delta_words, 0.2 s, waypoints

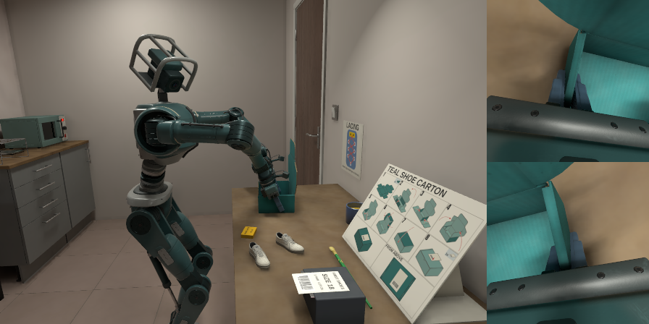R 148 484 1231, 41 91 -1, -5 1 -100, 9. L 160 467 1440, 43 90 -2, -4 0 -100, 11. Base. Camera 507, -1 22 98, 100 3 0

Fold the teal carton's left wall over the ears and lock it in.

R down 9 tipright 1 close 9 L right 1 down 8 tipleft 1 close 3 B500500500
